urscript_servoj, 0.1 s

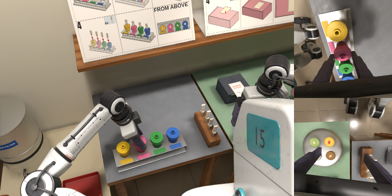R joints 122 40 -96 99 -63 101 -119, 422 -177 169, 0 0 -100, 0 100 0, 128. L joints 113 64 -94 109 114 -89 -33, 422 240 112, 5 -28 -96, 98 18 0, 51. Torso joints 208. Base. Camera -87 225 932, 66 -2 -75, -9 -99 -5
servoj([2.1315, 0.6963, -1.6711, 1.7349, -1.1017, 1.7560, -2.0799]) # right
rq_move(0) # right
servoj([1.9642, 1.1106, -1.6355, 1.8975, 1.9900, -1.5478, -0.5682]) # left
rq_move(153) # left
set_torso([0.208])
set_base([0.000, 0.000, 0.0000])

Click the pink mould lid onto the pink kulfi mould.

servoj([1.9435, 1.1547, -1.6254, 1.9092, 2.0046, -1.5094, -0.5954]) # left
rq_move(173) # left
set_base([0.000, 0.000, 0.0002])
